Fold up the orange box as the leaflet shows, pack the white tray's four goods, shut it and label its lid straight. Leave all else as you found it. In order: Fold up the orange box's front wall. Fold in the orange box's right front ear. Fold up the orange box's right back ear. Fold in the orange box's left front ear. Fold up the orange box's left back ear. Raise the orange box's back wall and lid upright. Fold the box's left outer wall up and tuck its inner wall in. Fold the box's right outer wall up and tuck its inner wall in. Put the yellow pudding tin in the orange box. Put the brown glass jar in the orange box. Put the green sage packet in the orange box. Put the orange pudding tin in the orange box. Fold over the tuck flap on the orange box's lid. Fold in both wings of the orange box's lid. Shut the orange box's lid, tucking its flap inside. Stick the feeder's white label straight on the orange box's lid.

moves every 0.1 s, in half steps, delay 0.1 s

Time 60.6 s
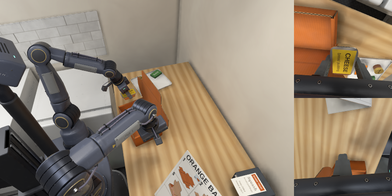C545 R498686366518598509411520459000e438616301 L460705455529594515456500590054e373616440

L535498391
L535500391
L532500391
L532500391
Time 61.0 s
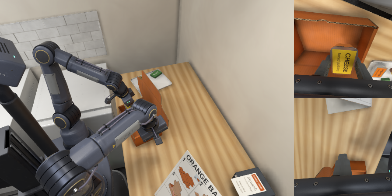C545 R498686366518598509411520459000e438616301 L469705429529594515457499590054e385614435

L533500390498502499500
L530500400
L517500438
L504498478
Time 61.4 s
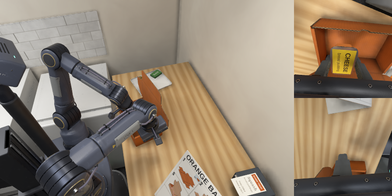C545 R498686366518598509411520459000e438616301 L475705409529594515457499590054e395614428

hold
L498498503
hold
hold
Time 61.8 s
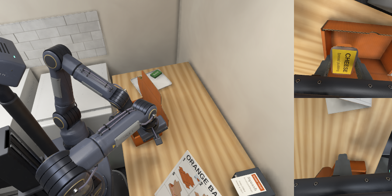C545 R498686366518598509411520459000e438616301 L476705406530594514457500590054e396614427

hold
L498500503
hold
L499498502
hold
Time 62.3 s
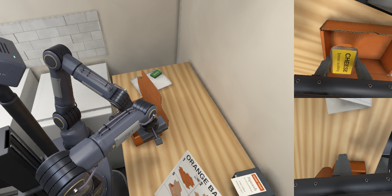C545 R498686366518598509411520459000e438616301 L476706406530594514457500590054e396614427

hold
L497538498
L497576498e538504476
L496588499e547508471
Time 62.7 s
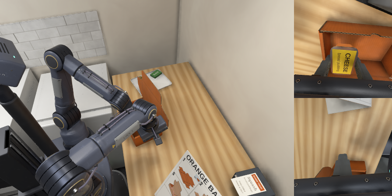C545 R498686366518598509411520459000e438616301 L476714406530594514457500590054e400614425

L496576499e546510472
L496560499e538510476
L497542500e529508482
L497526500e518506489
